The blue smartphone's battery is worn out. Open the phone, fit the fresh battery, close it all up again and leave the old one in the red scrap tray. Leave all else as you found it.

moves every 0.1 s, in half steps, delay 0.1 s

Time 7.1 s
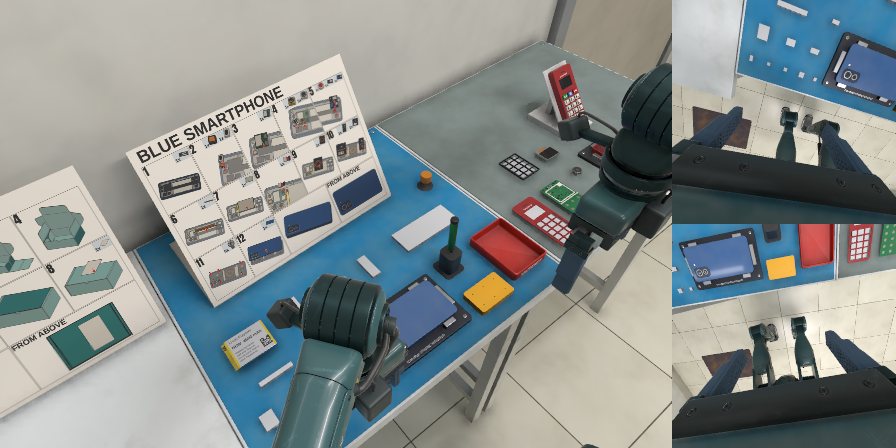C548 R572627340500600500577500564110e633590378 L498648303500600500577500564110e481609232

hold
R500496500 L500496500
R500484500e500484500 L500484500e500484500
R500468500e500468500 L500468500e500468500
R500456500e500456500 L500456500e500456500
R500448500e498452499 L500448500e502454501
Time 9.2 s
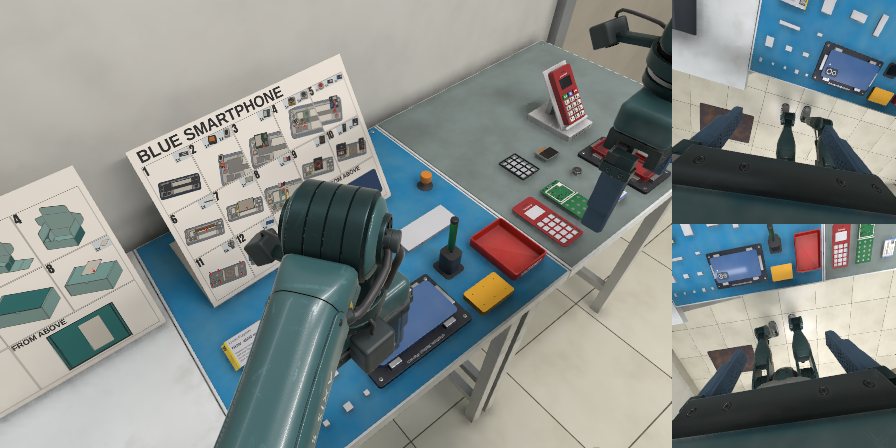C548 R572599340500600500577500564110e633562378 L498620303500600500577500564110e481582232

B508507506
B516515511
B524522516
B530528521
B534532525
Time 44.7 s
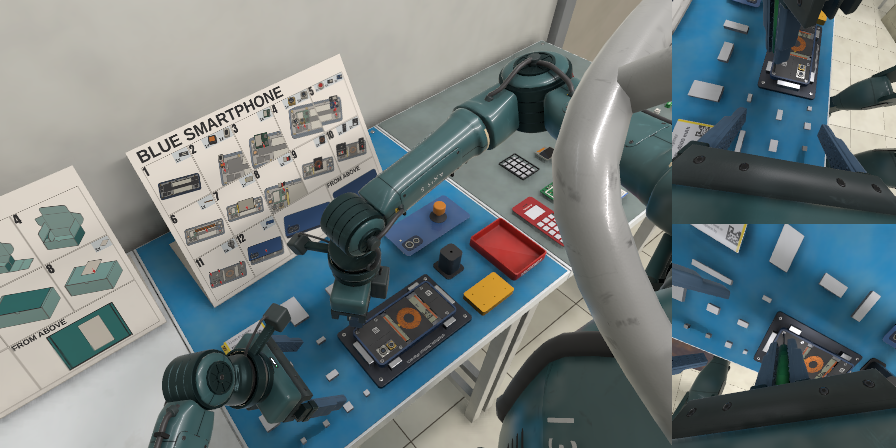C548 R500668347499600500511500599012e562598387 L485672327552576538559500419100e450630231

R500504500501452498500
hold
hold
hold
hold
hold
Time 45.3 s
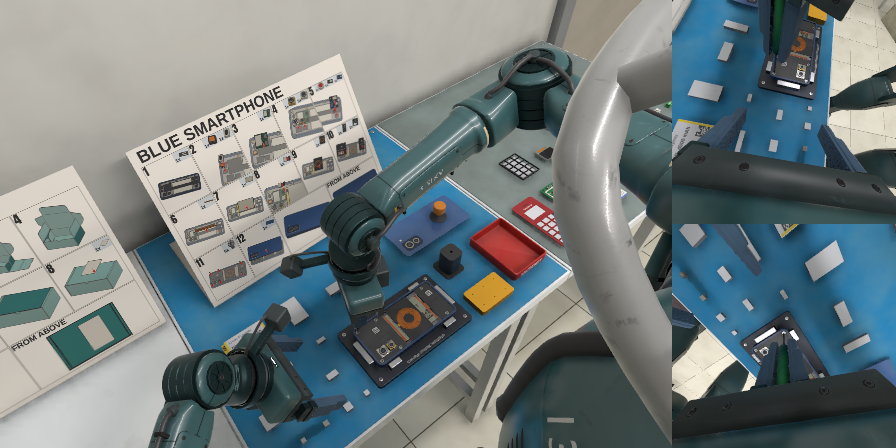C548 R500668347500600500473499596012e561597387 L485672327552576538559500419100e450630231

R502496501
R502488501500508500500
R500488500500548500500
R498494499500590500500e502500501
R498500499500612500500
R498500499500618500500
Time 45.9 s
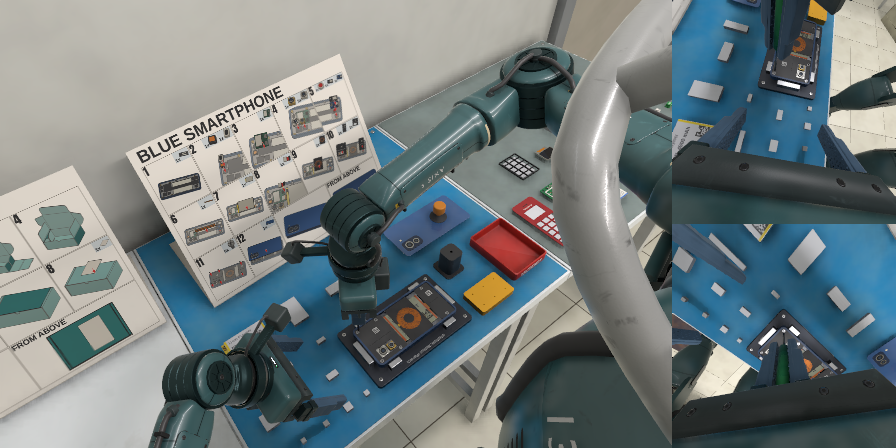C548 R500667347500600500506500600012e561596387 L485672327552576538559500419100e450630231

R498498499499618502500
R498500499499618502500
R498500499500618500500
R498500499500618500500e497506497
R498500499500620500500
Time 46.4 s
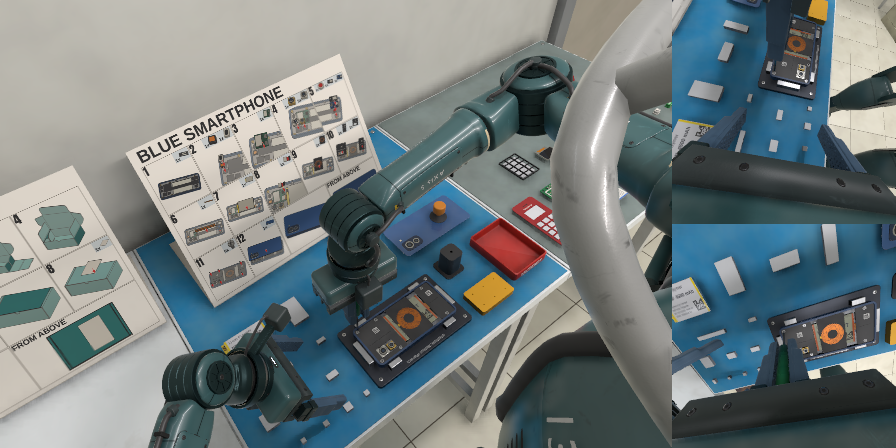C548 R500667347500600500590500543012e562600387 L485672327552576538559500419100e450630231

R500500500500620500500
R500502500500618500500
R499500502500618500500
R497500500500618500500
R499500502500620500500
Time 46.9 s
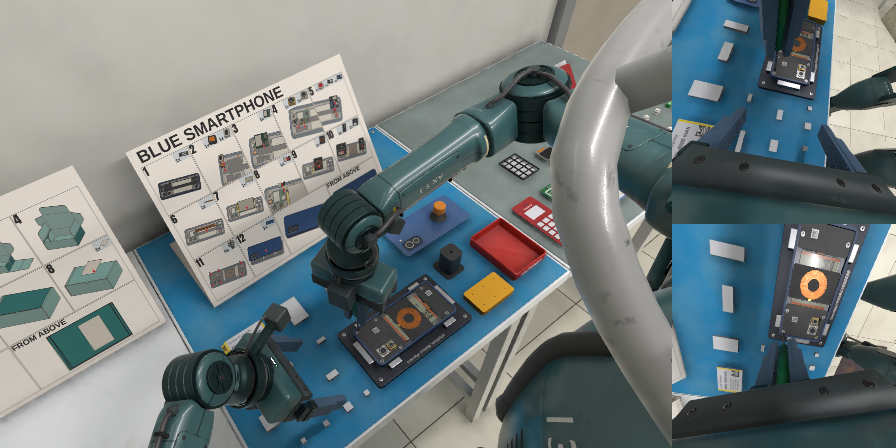C548 R499667346500600500580500441012e562603386 L485672327552576538559500419100e450630231

R499500502502620501500
R500500503502618501500e503506500
R502500501500618500500
R502498501500618500500
R502500501500620500500
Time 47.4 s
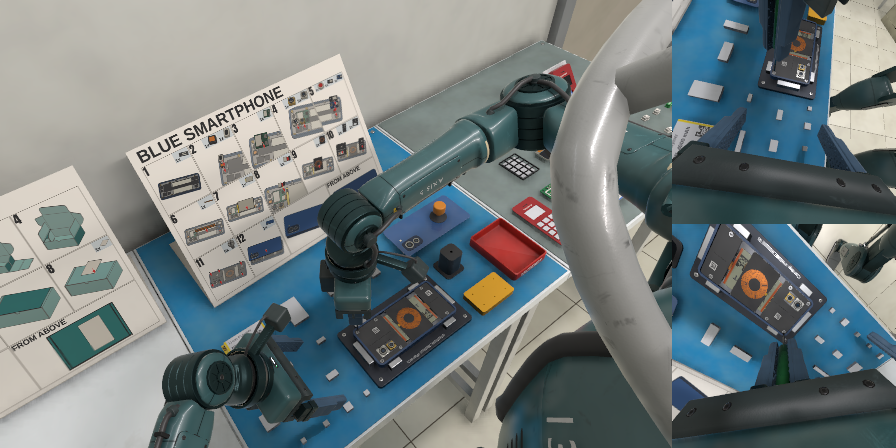C548 R499667347500600500486500401012e563606386 L485672327552576538559500419100e450630231

R502500501500618500500
R502500501500618500500
R500500500500618500500
R500502500500618500500
R502502501500620500500
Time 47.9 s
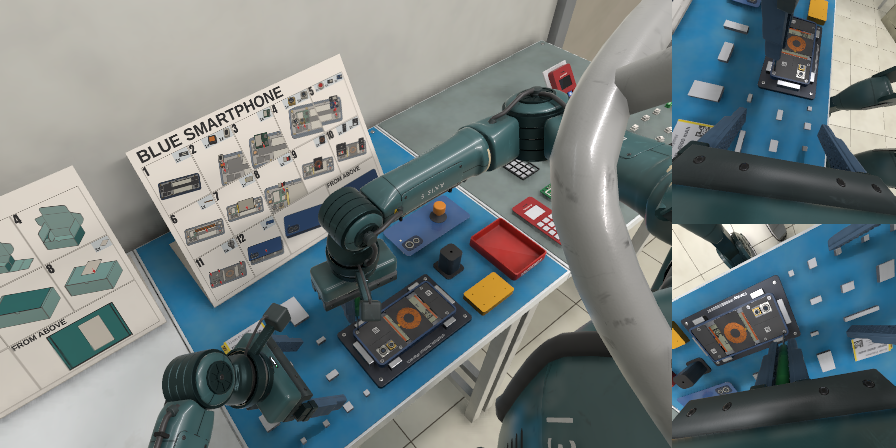C548 R499667347500600500406500466012e564610385 L485672327552576538559500419100e450630231

R503502500500620500500
R501502498500610500500e504516495
R500506497500570500500
R501510498500528500500
R500510500
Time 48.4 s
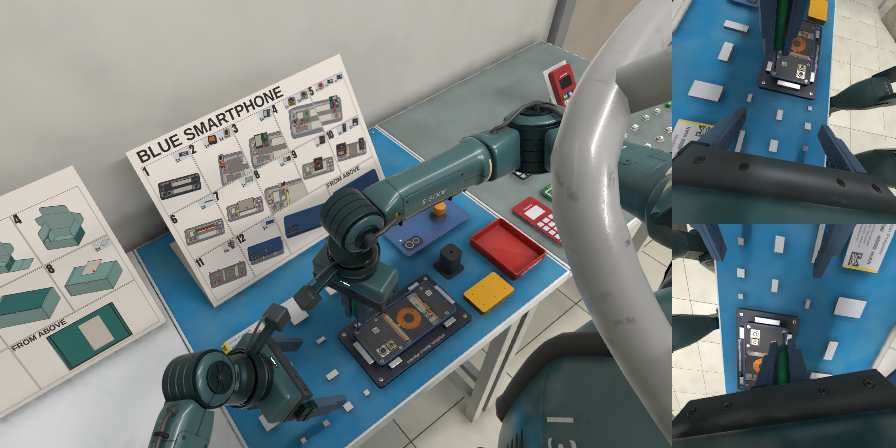C548 R500667347500600500417500556012e565615384 L485672327552576538559500419100e450630231

R502506501500492500500
R502504501500454500500
R499504502500412500500
R499504502501388498500
R499504502501382498500
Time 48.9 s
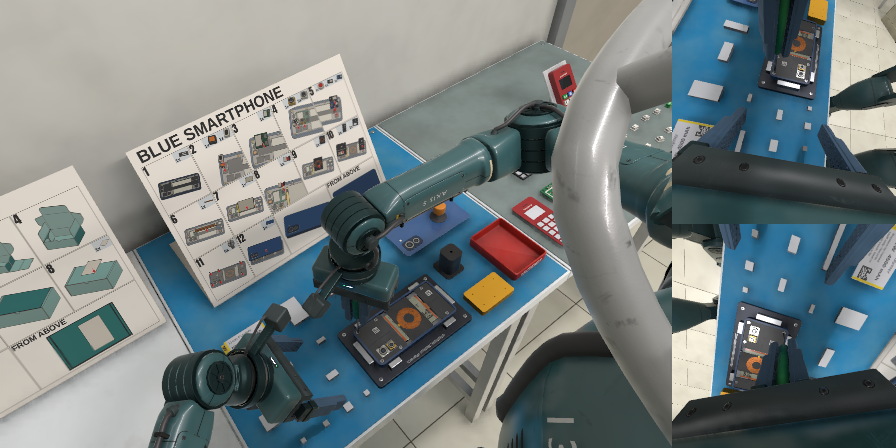C548 R500668347500600500405500530012e565614384 L485672327552576538559500419100e450630231

R500504500500382500500
R500504500500382500500e496476507
R500504500500384500500
R500502500500382500500
R500502500500384500500
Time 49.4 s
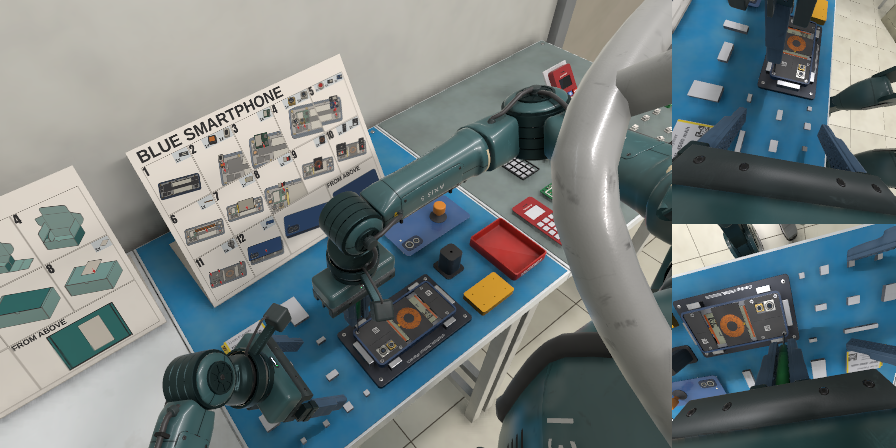C548 R499668347500600500426500432012e564609386 L485672327552576538559500419100e450630231

R500502500500384500500
R500502500500384500500
R500502500501384498500
R500502500501384498500
R498502499500386500500
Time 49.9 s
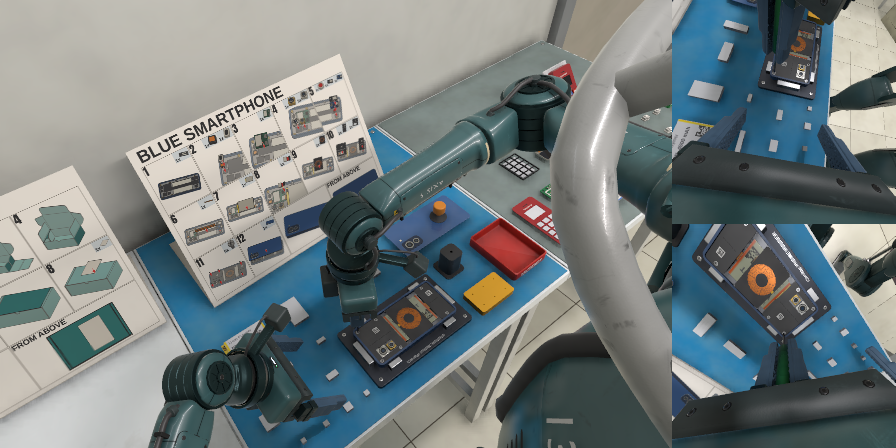C548 R499668347500600500522500403012e563605386 L485672327552576538559500419100e450630231

R501502498500386500500
R501502498500384500500e496482502
R501504498500384500500
R501502498500386500500
R501502498500386500500
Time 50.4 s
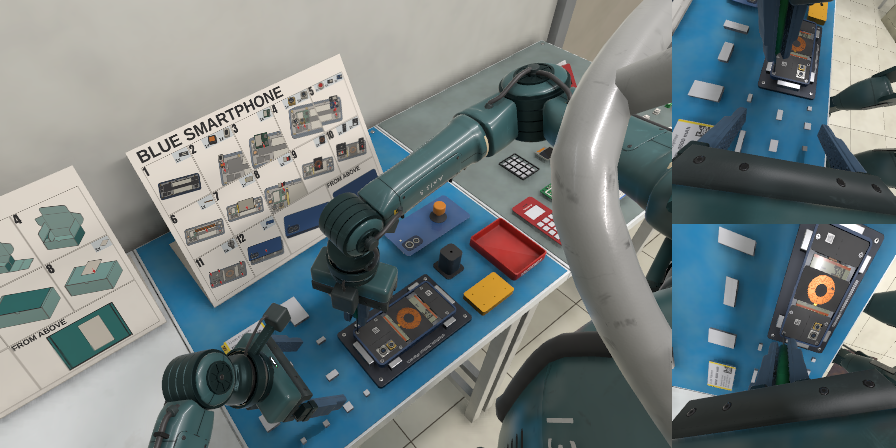C548 R499668347499600500596501471012e562601387 L485672327552576538559500419100e450630231

R501504498498384499500
R503504500500384497500
R503504500501386498500
R503504500500384500500
R502504501500384500500e499486502
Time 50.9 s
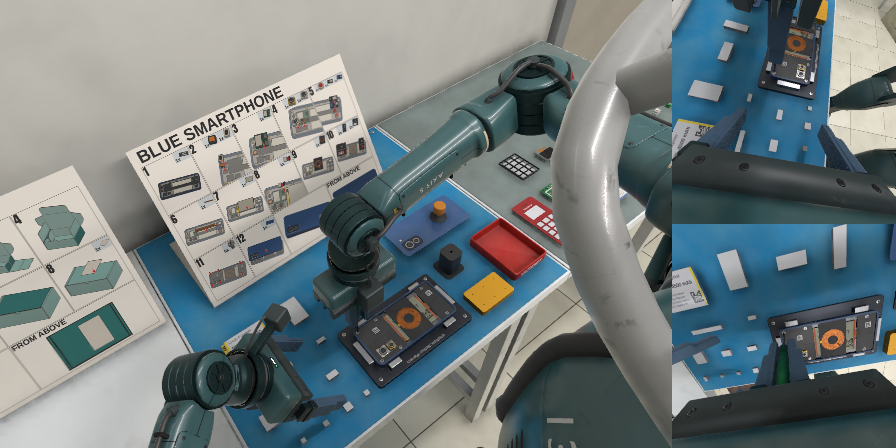C548 R500668347500600500573500568012e561599387 L485672327552576538559500419100e450630231

R502502501500384500500
R502502501501388498500
R502502501501404498500
R500502500501426498500
R500504500500458500500
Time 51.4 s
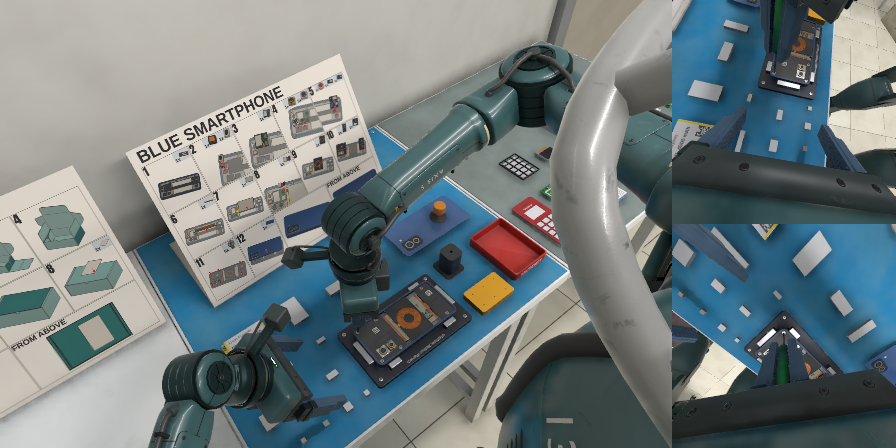C548 R500668347500600500483500599012e561596387 L485672327552576538559500419100e450630231

R500504500498484499500
hold
R501502498500500500500
hold
hold
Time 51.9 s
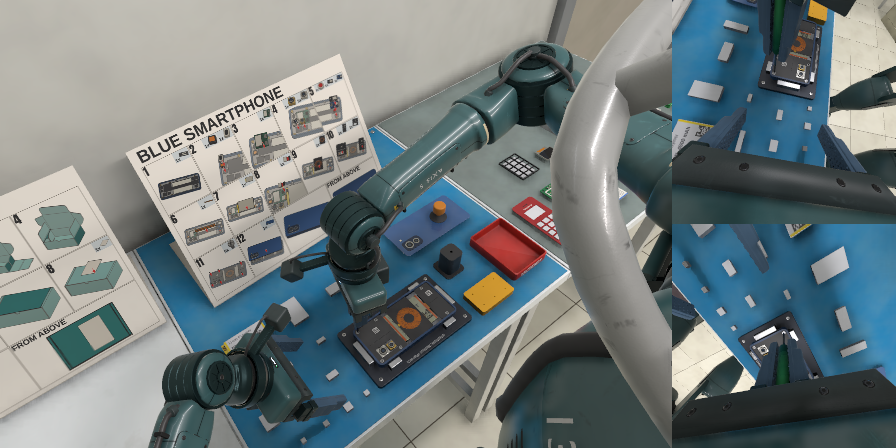C548 R500668347500600500465500593012e561595387 L485672327552576538559500419100e450630231

R500496500
R500490500498508499500
R500490500500550500500
R500494500500594500500
R498498499500616500500e498504499
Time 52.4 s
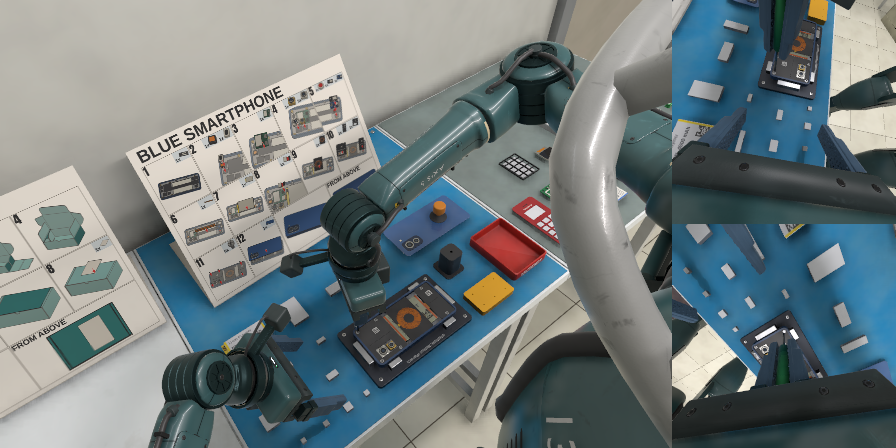C548 R500667347500600500478500598012e561595387 L485672327552576538559500419100e450630231

R498500499500620500500
R500502497500620500500
R500502497500620500500
R498500499499620502500
R498500499499622502500
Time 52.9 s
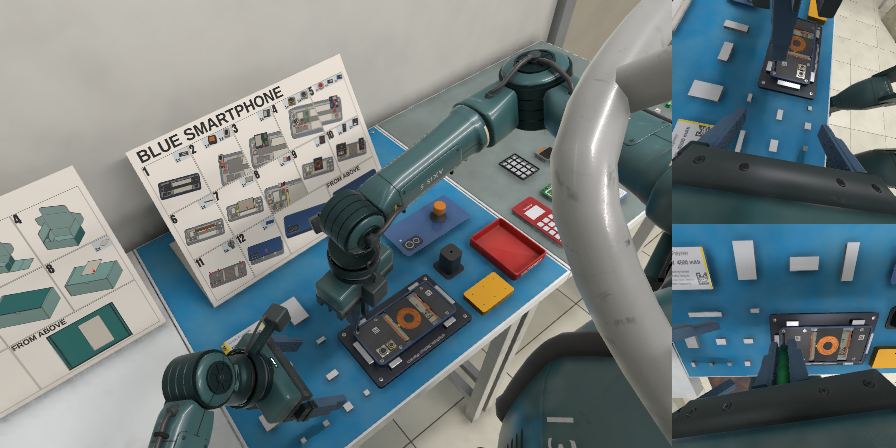C548 R500667347500600500575500566012e561597387 L485672327552576538559500419100e450630231

R498498499500622500500e498506499
R499500502500620500500
R497500500500620500500
R500500500500620500500
R499498502500622500500
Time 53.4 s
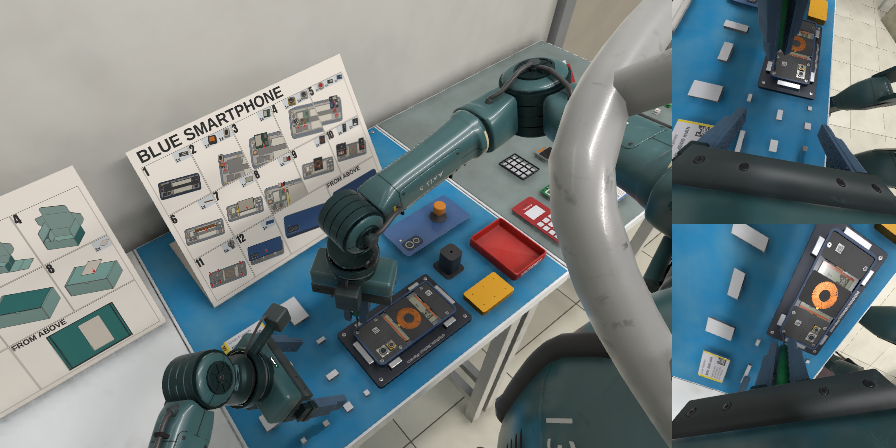C548 R499667346500600500593500464012e562600387 L485672327552576538559500419100e450630231

R499500502500622500500
R499500502500620500500
R500500500500620500500e503508500
R502500501500620500500
R502500501502620501500
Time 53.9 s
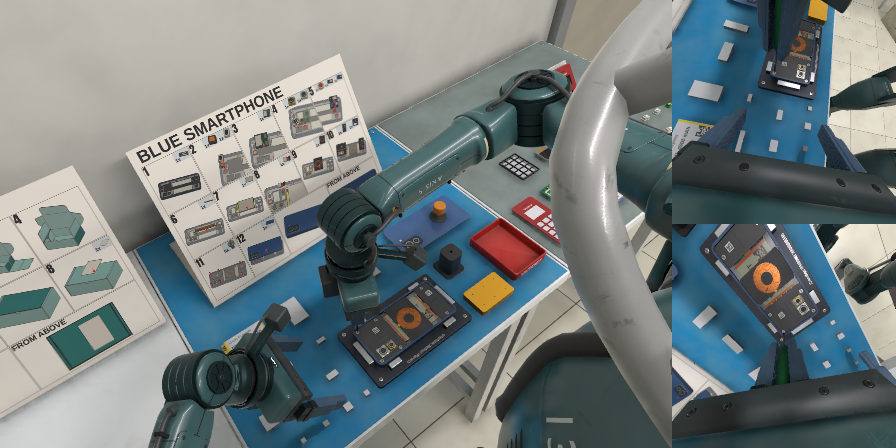C548 R499667347500600500499500400012e563604386 L485672327552576538559500419100e450630231

R500500503500620500500
R502500501500620500500
R502500501500622500500
R503500500500620500500
R500500500500622500500
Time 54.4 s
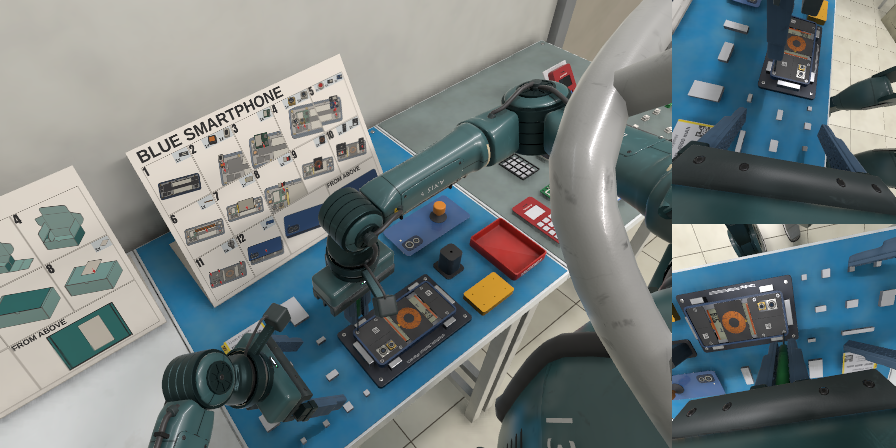C548 R499667347500600500411500455012e564609386 L485672327552576538559500419100e450630231

R501502498500620500500e503512497
R500502500500620500500
R500504500500612500500
R500508500500574500500
R500510500
